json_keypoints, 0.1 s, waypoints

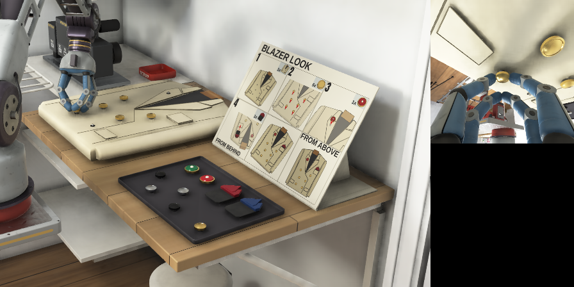R 646 415 67, -29 -34 -90, 76 -65 0, 20, tips 18 -17 147, 18 19 146, -18 4 146, -18 -7 146. Camera -33 -1248 744, 52 75 -40, 83 -56 3
{"arm": {"points": [680.5, 455.7, 174.1, 630.4, 428.1, 66.7, 661.0, 402.1, 66.6], "thumb": [18.1, -17.0, 146.5], "index": [18.4, 19.0, 146.0], "middle": [-18.4, 4.5, 146.1], "ring": [-18.4, -7.2, 146.0]}}

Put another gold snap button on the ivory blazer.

{"arm": {"points": [680.5, 455.8, 173.4, 628.8, 429.6, 66.0, 662.6, 400.9, 65.9], "thumb": [18.1, -19.3, 146.9], "index": [18.4, 21.3, 146.6], "middle": [-18.4, 6.6, 146.7], "ring": [-18.4, -9.5, 146.4]}}
